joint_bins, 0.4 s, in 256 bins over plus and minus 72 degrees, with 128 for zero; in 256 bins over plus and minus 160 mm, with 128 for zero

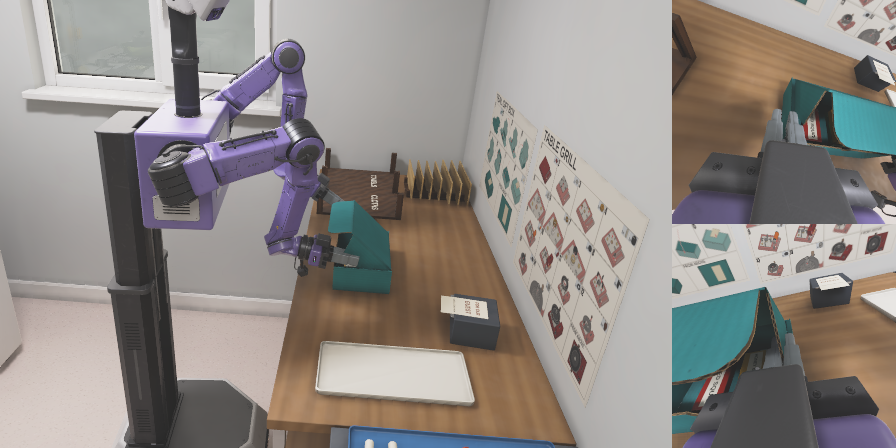R joints 109 -18 27 113 -7 117 -52, 492 -58 98, 98 -9 -17, -10 -99 -2, 6. L joints 137 5 -1 141 -36 74 -15, 468 215 137, 84 -20 -50, -15 -98 15, 10. Torso joints 792. Base. Camera 346 -1370 835, 6 90 -43, 100 -4 6

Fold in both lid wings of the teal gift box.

128 128 128 127 129 128 127 0 131 155 148 94 107 32 193 18 128 128 128 128
